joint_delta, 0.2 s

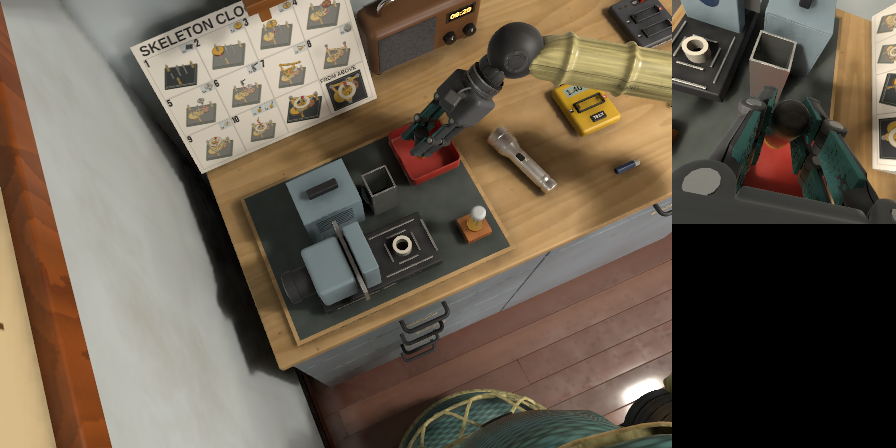R joints 115 53 80 107 136 60 -43, 693 -89 141, -1 70 -71, 100 0 0, 26. Torso joints 431. Camera 251 156 1086, 36 -4 -93, -39 -91 -11

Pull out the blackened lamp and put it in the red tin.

R483501496471498509468490
